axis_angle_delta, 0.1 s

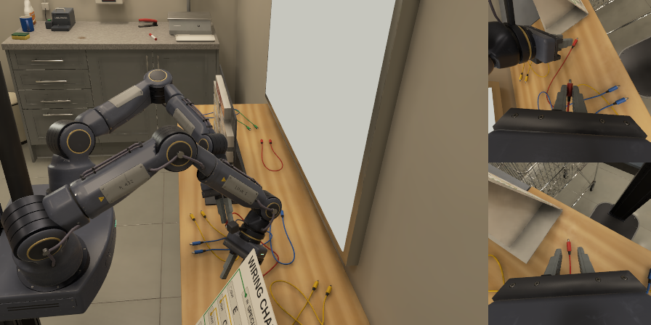R 493 -135 74, -46 -35 -82, -60 80 0, 30. L 503 32 148, 14 -56 -81, -82 39 -41, 10. Base. Camera 368 -977 950, 15 85 -51, 99 -15 4

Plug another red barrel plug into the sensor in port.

right position: -0.1 -0.1 -0.4
left position: 0.0 0.0 0.0; gripper: 0.0
base: 0.0 0.0 0.0
